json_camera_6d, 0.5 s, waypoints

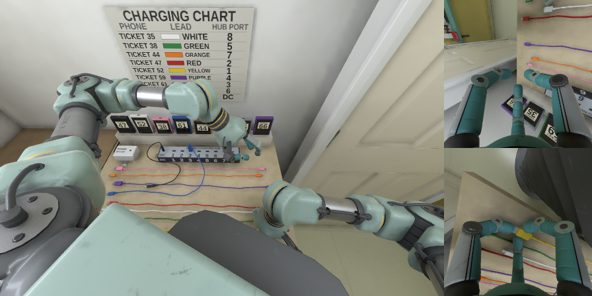R 136 268 553, 0 64 77, -100 -1 1, 17, tips 0 -16 133, 15 9 133, -15 8 133. L 89 11 533, 62 51 59, -69 72 9, 26, tips 0 21 146, 18 -10 147, -18 -10 147. Base. Head 27 50. Camera 597, 0 -64 -77
{"right": {"position": [0.136, 0.268, 0.553], "rotation": [-0.017, 0.766, -0.643, -1.000, -0.013, 0.012], "gripper": 0.017, "thumb": [0.000, -0.016, 0.133], "index": [0.015, 0.009, 0.133], "middle": [-0.015, 0.008, 0.133]}, "left": {"position": [0.089, 0.011, 0.533], "rotation": [0.382, 0.465, -0.799, -0.688, 0.721, 0.090], "gripper": 0.026, "thumb": [0.000, 0.021, 0.146], "index": [0.018, -0.010, 0.147], "middle": [-0.018, -0.010, 0.147]}, "base": [0.000, 0.000, 0.000], "head": [0.469, 0.873]}

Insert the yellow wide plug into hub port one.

{"right": {"position": [0.136, 0.269, 0.554], "rotation": [-0.017, 0.765, -0.643, -1.000, -0.013, 0.012], "gripper": 0.001, "thumb": [0.000, -0.014, 0.131], "index": [0.010, 0.006, 0.129], "middle": [-0.010, 0.005, 0.129]}, "left": {"position": [0.089, 0.011, 0.533], "rotation": [0.382, 0.465, -0.799, -0.688, 0.721, 0.090], "gripper": 0.026, "thumb": [0.000, 0.021, 0.146], "index": [0.018, -0.010, 0.146], "middle": [-0.018, -0.010, 0.146]}, "base": [0.000, 0.000, 0.000], "head": [0.468, 0.873]}
